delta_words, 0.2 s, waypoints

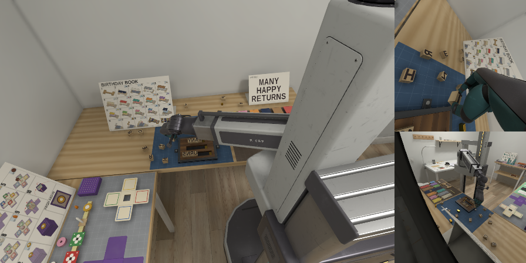R -197 760 693, 19 93 31, -86 0 52, 5, tips 15 30 121, 16 67 123, 7 31 73, -8 28 66, -17 31 57. Base. Camera 848, -6 72 69, 100 8 0

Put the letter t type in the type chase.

R right 51 down 2 near 23 cw 20 tipright 1 close 5t502516495i502484496m500500499r500500499l500500500 B500500500
